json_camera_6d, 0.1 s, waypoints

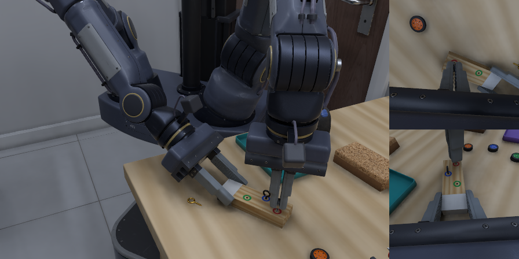R 66 104 625, 71 68 -16, -56 42 -71, 39. L 132 109 565, 1 85 52, -96 -14 24, 3. Camera 432, 0 -85 -52
{"right": {"position": [0.066, 0.104, 0.625], "rotation": [0.417, -0.595, -0.687, -0.563, 0.425, -0.709], "gripper": 0.039}, "left": {"position": [0.132, 0.109, 0.565], "rotation": [-0.276, 0.502, -0.820, -0.961, -0.139, 0.239], "gripper": 0.003}}

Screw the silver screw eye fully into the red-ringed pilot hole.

{"right": {"position": [0.066, 0.104, 0.625], "rotation": [0.414, -0.596, -0.688, -0.560, 0.429, -0.709], "gripper": 0.000}, "left": {"position": [0.132, 0.108, 0.564], "rotation": [-0.553, 0.436, -0.710, -0.833, -0.284, 0.474], "gripper": 0.000}}
